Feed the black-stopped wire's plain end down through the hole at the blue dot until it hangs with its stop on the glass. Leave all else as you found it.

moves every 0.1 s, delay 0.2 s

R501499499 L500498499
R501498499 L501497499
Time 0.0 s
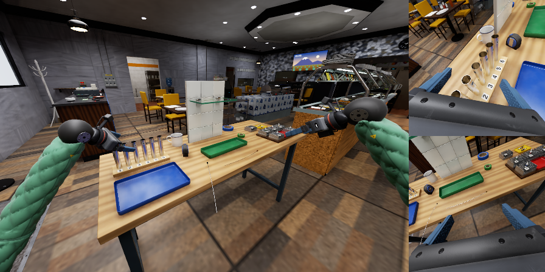C522 R600554397465559572591504542110e667614287 L403570405522555581577541452110e339634296 E510522

R500495499e498498502 L501495499e501497502
R500491498e498494502 L501492499e501493501
R500488498e498491501 L500488498e501490501
R501485498e498488501 L500484498e501487502
R501482499e498484501 L500481499e502483502
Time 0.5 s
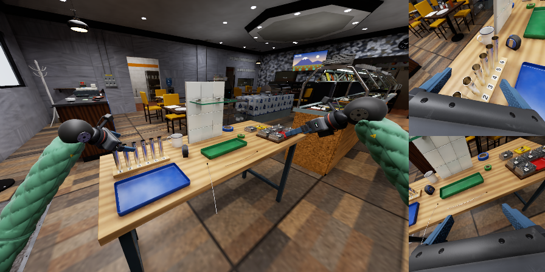C522 R600554397465560572591504542110e667614287 L403570405522555581577541451110e339634296 E510522

R501478499e498480501 L501477499e501479502
R500476499e498479502 L501475499e501477502
R500472499e498477504 L500472499e500475504
R501472499e498476505 L500472499e500475505
R501475499e498479503 L500475499e500477503
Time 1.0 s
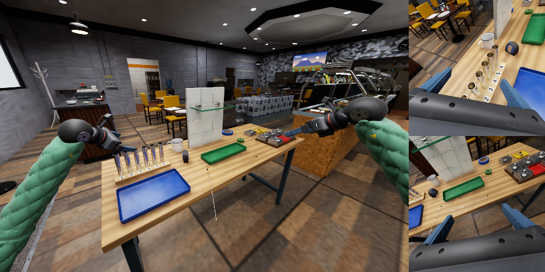C522 R600553397465560572591504542110e667613287 L403569405522555581577541452110e339633296 E510522

R501476499e498479502 L501476499e501477502
R500475498e498478502 L501475498e501477502
R500475498e499478502 L500474498e501477502
R500477498e498480502 L500476498e501479502
R501478499e498481501 L500478499e501479502
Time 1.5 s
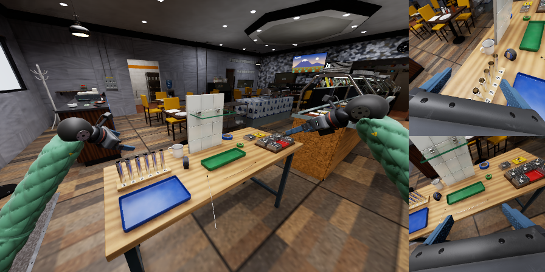C522 R600552397465560572591504542110e667613288 L403568405522555581577541451110e339633297 E510522

R501479499e498481501 L501479499e502480501
R501478499e498480501 L501477499e502479502
R501476499e498479502 L501475499e501477503
R501476498e498479502 L500476498e501477502
R500476498e498479502 L500476498e501477502
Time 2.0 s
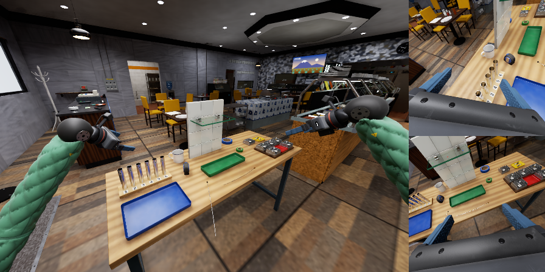C522 R600553397465560572591504542110e667613287 L403569405522555581577541451110e339633297 E510522

R500475498e498478503 L500474498e501477503
R501476499e498479503 L501475499e501477503
R501478499e498480502 L501478499e502479502
R501477499e498480502 L501477499e501478502
R501477498e498480502 L500477498e501479502
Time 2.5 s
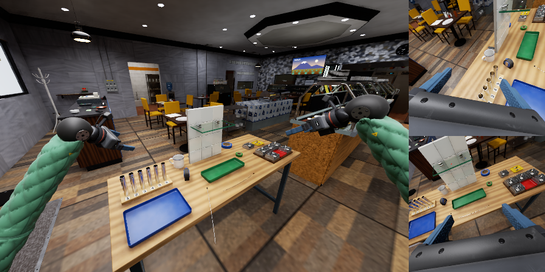C522 R600553397465560572591504542110e667614287 L403569405522555581577541451110e339634296 E510522

R501475498e498479503 L500475498e501477503
R500477498e498480502 L501476499e502478503
R500477499e498480502 L501476499e502478503
R501477499e498479502 L501476499e501478503
R501478499e498480502 L500477498e501479502
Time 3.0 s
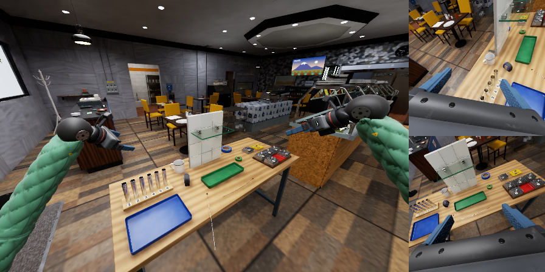C522 R600553396465560572591504542110e667613287 L403569405522555581577541451110e339633296 E510522

R501478498e498480502 L500477498e501479502
R500477498e498481503 L501478498e502479502
R501475498e498479503 L501476499e501477504
R501477499e498480503 L500476499e501478503
R501479499e498481502 L500478498e502480502
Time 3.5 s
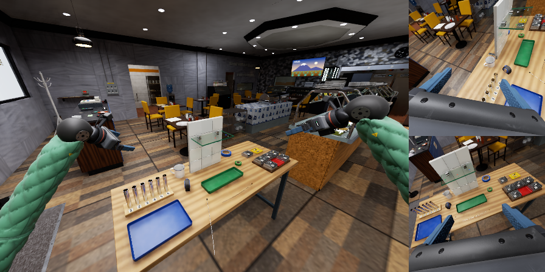C522 R600552396465560572591504542110e667613287 L403569405522555581577541451110e339633296 E510522

R500478499e497480503 L501477498e502479503
R501476498e498480503 L501476498e501477503
R501477498e498480503 L501476498e501478503
R501477498e498480502 L500477499e502479503
R501478498e498480502 L500478499e502479503
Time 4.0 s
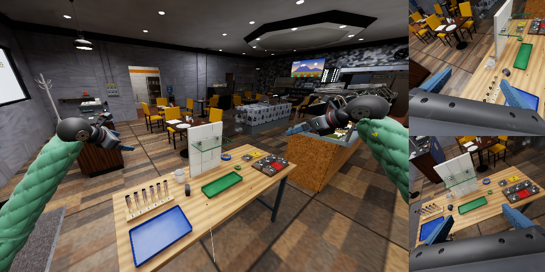C522 R600552396465560572591504542110e667613287 L403569404522555581577541451110e339633296 E510522

R501480498e497482502 L501480498e502481502
R500483499e497484501 L501482498e503482501
R500486499e497487500 L501485498e503486500
R501490498e498492501 L501489498e502490502
R501493498e498496503 L501493499e501494504
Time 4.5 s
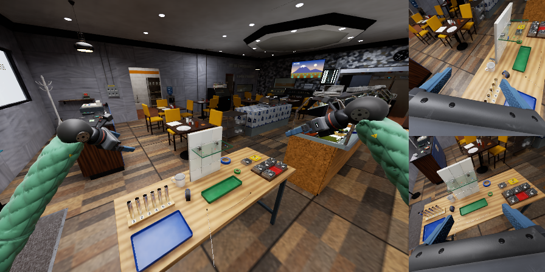C522 R600554396465560572591504542110e667615286 L403570404522555581577541451110e339635295 E510522

hold
R501497499 L500497499
hold
hold
hold
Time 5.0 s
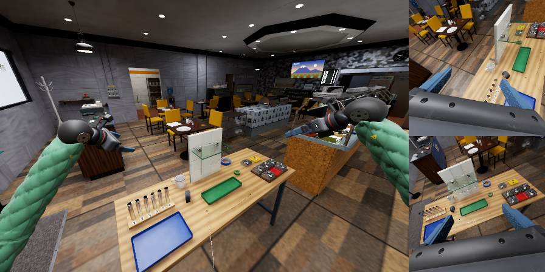C522 R600554396465560572591504542110e667614286 L403570404522555581577541451110e339634295 E510522

E499511
E497532
E494553
E494557
E495542
hold
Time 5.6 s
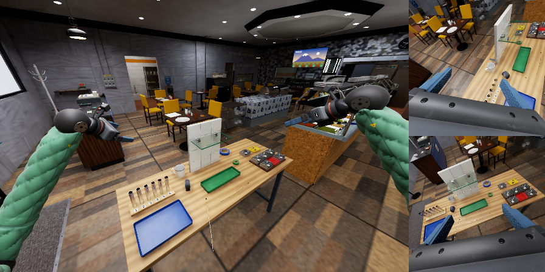C530 R598552398464560572590504543110e667611289 L400568404520555581578541453110e338632293 E509529

hold
hold
hold
hold
hold
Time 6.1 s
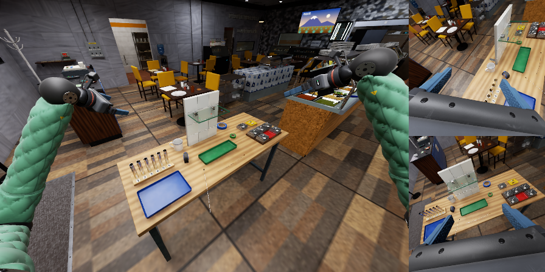C536 R596550400463560571590504544110e666609292 L398566403519555581579541454110e337629292 E509536

R496504499500500500460 L502498499
R489512500499501500460 L504498501500501499500
R477525502498502499460 L508498503
R467534504497503498460 L510498505501502498500
R461540505496503498460 L511498506501502498500
R461541505496503499476 L511499506501502497500
R462540504496503499500e476522514 L512498506500502498500
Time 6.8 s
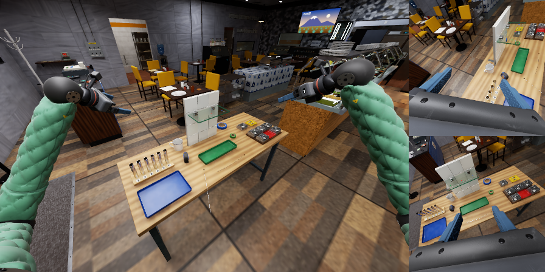C536 R584562402466563570591504541049e661615295 L401565405522554581579539452110e339630295 E509536

R462540503496503498500 L512497505500502498500
R461540504496503498500 L512497505501502498500
R462539504496504499500 L512498505501503497500
R462540504496504499500 L513497506501503497500
R463540504496503498500 L513497506501502498500
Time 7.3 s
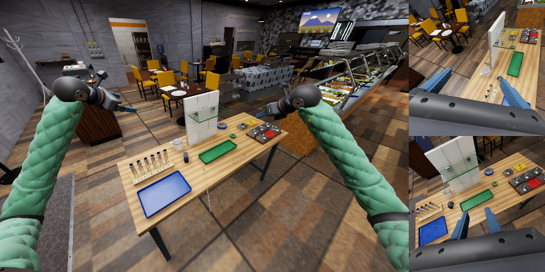C536 R564584405472569567593504535036e649625301 L407566409527553580578536450110e342631299 E509536

R462541504496503498500 L512498506500502498500
R463540504496503499500 L512497505500502498500
R462540504496503499500 L512498505501502497500
R462540504496503498500e466521511 L513498505501502497500e514507512
R462540504497503498500 L512497506501502498500
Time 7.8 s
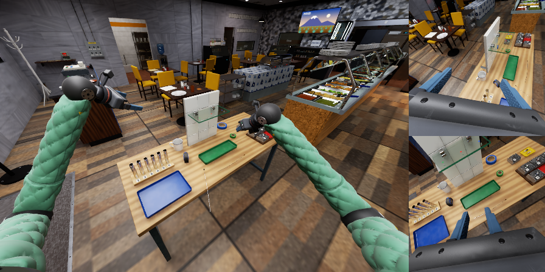C536 R543606408478575563596504529036e635635306 L413565413533551579578533447110e346632303 E509536

R461541504497503499500 L512497506501502498500
R463540504496503499500 L512498505500502498500
R462541504496503499500 L513498505500503497500
R465541505496503498500 L512497506
R467543505496503498500 L512498506501502498500
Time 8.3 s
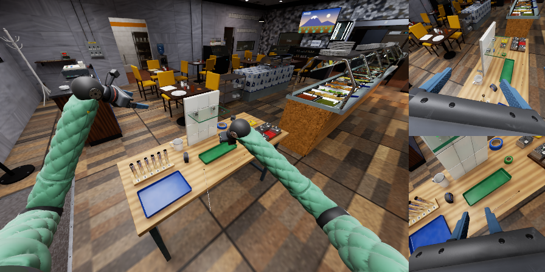C536 R523628411484580558597503524036e619644310 L419565417538549578577530444110e351634308 E509536

R469545505496503499500 L513497505501502498500
R471547506497504499500e480502510 L513497505501502497500
R475548507497504498500e486496512 L512497506501502497500
R479549508496503498500e489490515 L512498506500503498500
R483551507496502499500e487497510 L512498505500503498500
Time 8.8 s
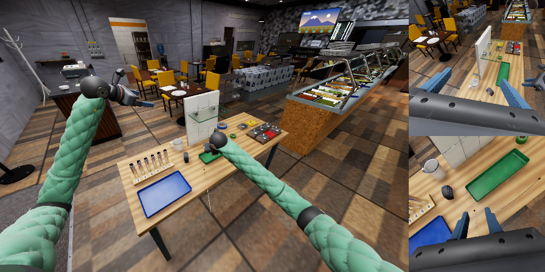C536 R506653414490584554599501517036e607647314 L425565421543546577576527441110e356635312 E509536

R488550508498502500500e484505503 L512498505501502498500
R491548507e486507500 L511498505501501498500
R495540507e494496506 L509496504501501498500
R499528505e498493507 L507497502
R501517502 L505498500500501499500
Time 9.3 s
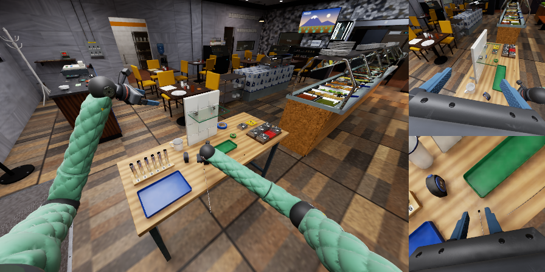C536 R498680419493586550599500514036e603647316 L431565424548544576575525439110e360636315 E509536

R500507500 L503499499
hold
hold
hold
hold
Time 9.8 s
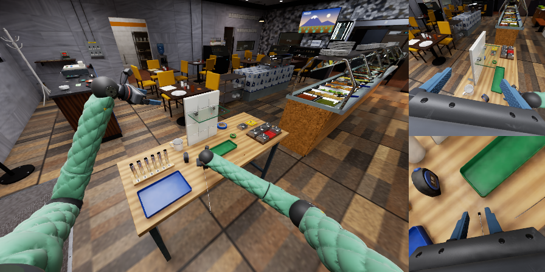C536 R498687420493586550599500514036e603647316 L432565425549543576575524438110e361637316 E509536

hold
R502498498 L502497498
R502497498 L502496497
L502496497
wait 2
R500499499500500500482
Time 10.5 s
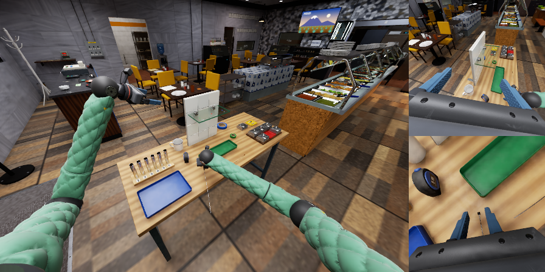C536 R498686420493586550599500514036e603647316 L432564425549543576575524438110e361636316 E509536

R501503500
R501508500
R501515501
R500518502500500500500
R501519502
R500516501
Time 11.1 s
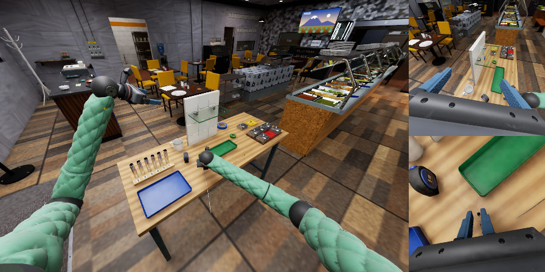C536 R498692421493586550599500514018e602648315 L432564425549543576575524438110e361636316 E509536

R501511500
R501506499
hold
hold
R500499499500500500482
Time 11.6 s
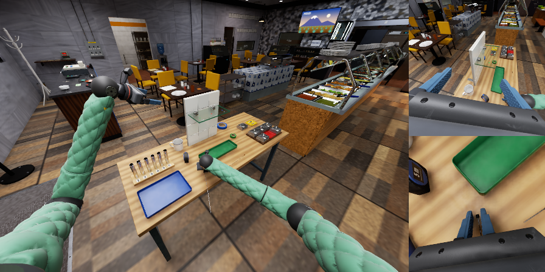C536 R498699421493586550599500514018e601650314 L432564425549543576575524438110e361636316 E509536

hold
hold
hold
R501498499
R501494499
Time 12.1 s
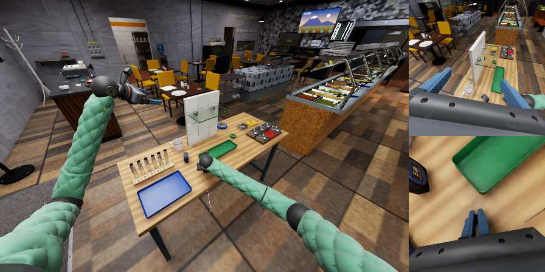C536 R498699421493586550599500514007e600650314 L432564425549543576575524438110e361636316 E509536

R501489499
R501481499
R501474499
R501466499
R500464499
R500462499
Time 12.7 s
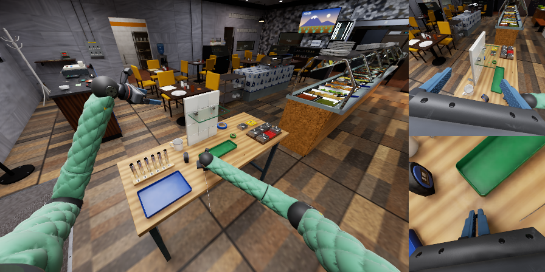C536 R498690421493586550599500514007e602647316 L432564425549543576575524438110e361636316 E509536

R501463499
R501469499
R500477499
R500487499
hold
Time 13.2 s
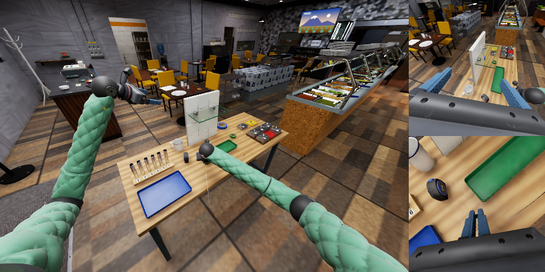C536 R498673421493586550599500514007e603642320 L432564425549543576575524438110e361636316 E509536

hold
R501498499
hold
hold
hold
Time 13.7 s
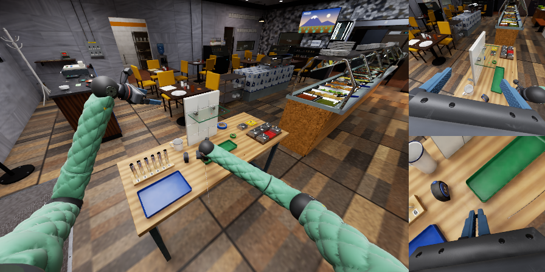C536 R498671421493586550599500514007e603642321 L432564425549543576575524438110e361636316 E509536

hold
hold
hold
hold
hold
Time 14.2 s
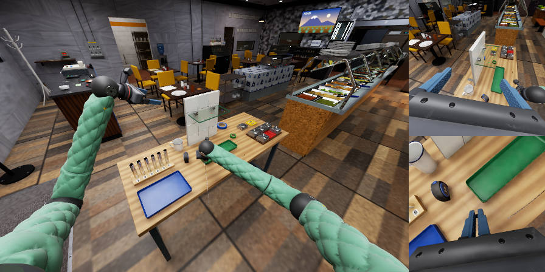C536 R498671421493586550599500514007e603642321 L432564425549543576575524438110e361636316 E509536

R504491501502499500500
R508482504505497500500
R514467509509495502500
R519456513513493503500
R522449516515492503500
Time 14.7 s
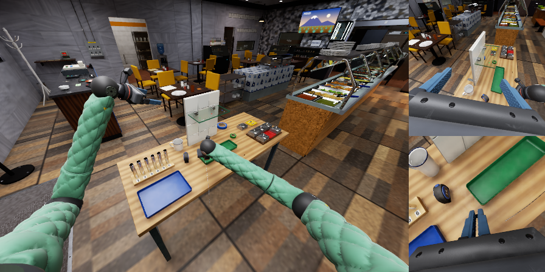C536 R501664424490583555598500518007e608639321 L432564425549543576575524438110e361636316 E509536

R522447516515492503500
R522447516515492504500
R522448516515492505500
R523447517515492506500e526484496
R523447517515492506500e525483496
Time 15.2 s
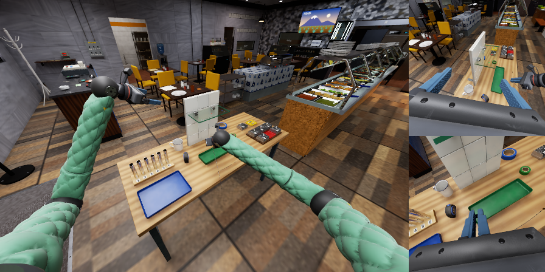C536 R511638433476565573595500531007e623631319 L432564425549543576575524438110e360636316 E509536

R522448516515492506500e522484496
R522447515515492506500
R523447515514492507500
R523447516514491508500
R523448516514492508500e517481499
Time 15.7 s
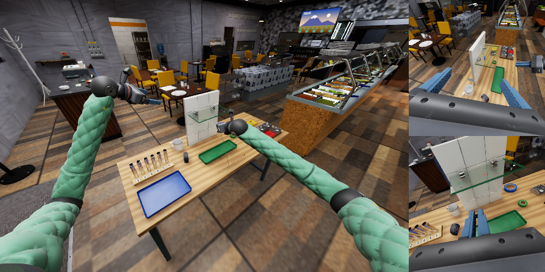C536 R523611442459541582589500545007e636622315 L432564425549543576575524438110e360636316 E509536

R523447516514492508500e517477501
R523447515514492508500e516474502
R523448515514492509500e517469503
R523447515513491510500e517461506
R521451514512492509500e517453508
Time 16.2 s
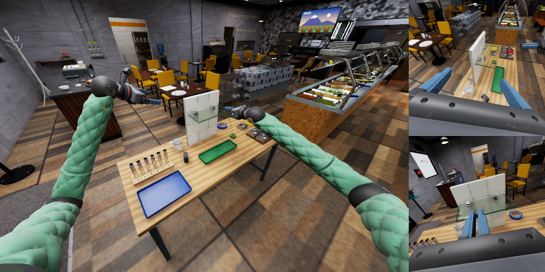C536 R534584451443513581582500558007e646610314 L432564425549543576575524438110e360636316 E509536

R517462511509494507500e513457508
R511475506506496504500e509464507
R507481503504497504500e509459507
R505482502504498504500e512442508
R506483502504498503500e511430509
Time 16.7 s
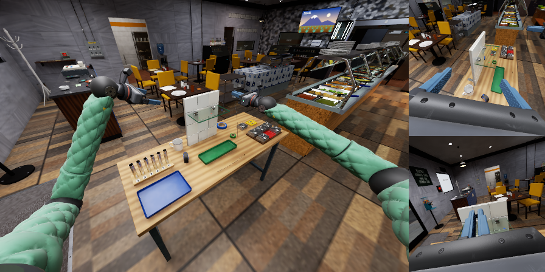C536 R541566457434494575575500566007e653592316 L432564425549543576575524438110e360636316 E509536

R508481503504497503500e507424510
R514474509505497505500e502423510
R515464512507495507500e494435513 Le506502504
R512462515508493507500e486455516
R510461523509493509500e476467523
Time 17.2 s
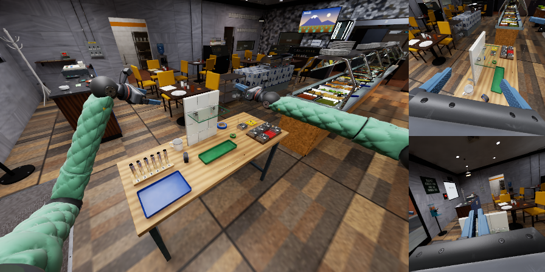C536 R547555462431481570571500570007e657561318 L431564425549543576575524438110e360637316 E509536

R507458531509493510500e465478533
R501464539509493510500e453489541
R494473544507495509500e444497546
R485486544504498506500
R481496539
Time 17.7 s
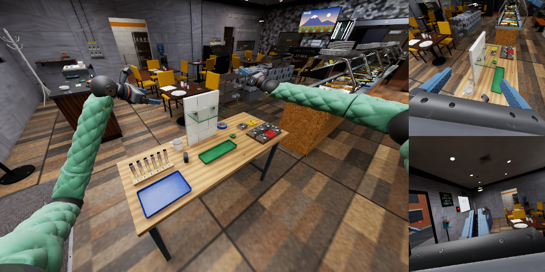C536 R549536480428460556562499579007e641549332 L432564425549544576575524438110e360636316 E509536

R480503533
R484506526
R487507520 L502497497
R490507515
R493504509
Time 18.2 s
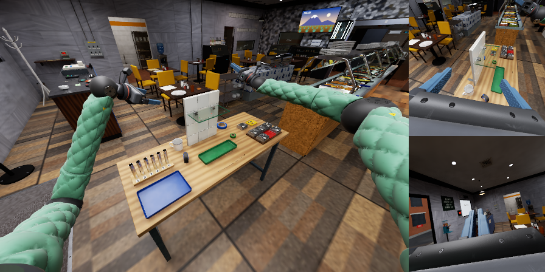C536 R540537497428458555561500579007e621550345 L432564424549543576575524438110e361636315 E509536

R496502504
hold
R501499498
hold
hold
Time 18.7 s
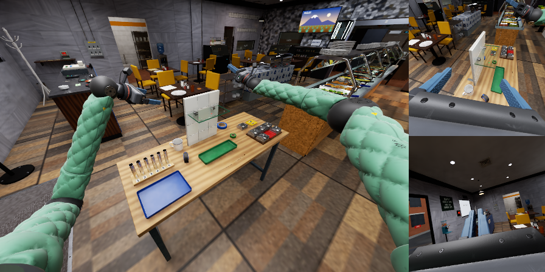C536 R537538500429458556562500579007e616550347 L432564424549543576575524438110e361636315 E509536

hold
R501499498
R501499498
L501498498
hold
R501500498
R502501498
R504503499
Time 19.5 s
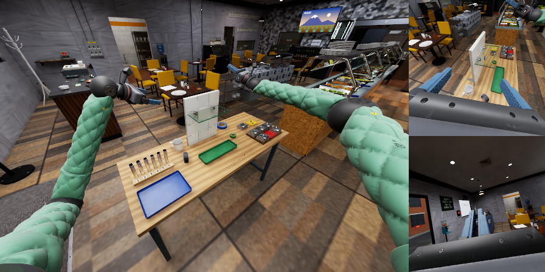C536 R537539500429458556562500579007e616551347 L432564424549543576575524438110e361636315 E509536

R505505500
R504507500
R503507499
R502505498
R502504498
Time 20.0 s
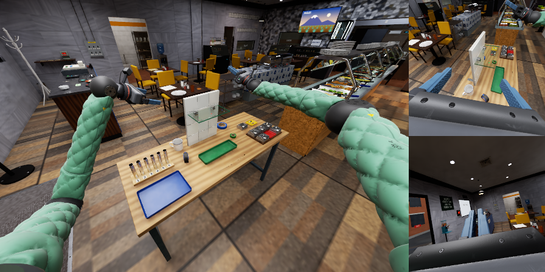C536 R538542501429458556562500579007e615552348 L432564424549543576575524438110e360636315 E509536

R501504498
R501505498
R500506498
R500507498
R500508498
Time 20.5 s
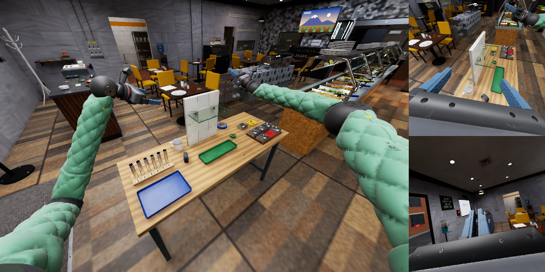C536 R538545501429458556562500579007e615554348 L432564424549543576575524438110e360636315 E509536

R500508498
R500508498
R500507498
R501505498
R501503498
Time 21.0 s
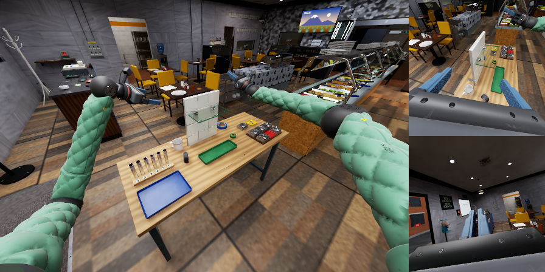C536 R538550501429458556562500579007e614557348 L432564424549543576575524438110e360636315 E509536

hold
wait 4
R502499497
hold
R501499497
hold
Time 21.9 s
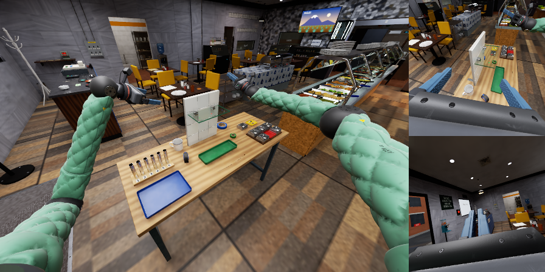C536 R538551501429458556562500579007e614557348 L432564424549543576575524438110e361636315 E509536

hold
hold
R501502497500500500506
R501507498
R500515498
R499521498
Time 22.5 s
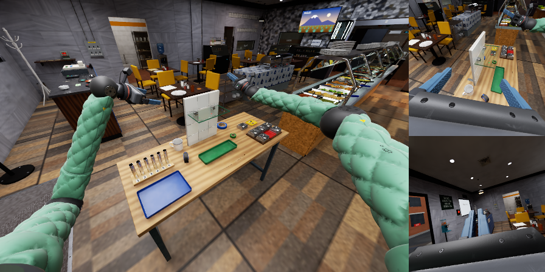C536 R538552501429458556562500579007e614558348 L432564424549543576575524438110e361636315 E509536

R498527499
R498530499
R498533499
R499532498
R500532498
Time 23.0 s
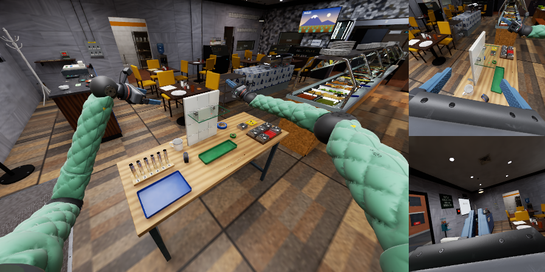C536 R536566502428458556562500579007e610567349 L432564424549543576575524438110e361636315 E509536

R500533497
R500533497
R500533497
R500532497
R501532497
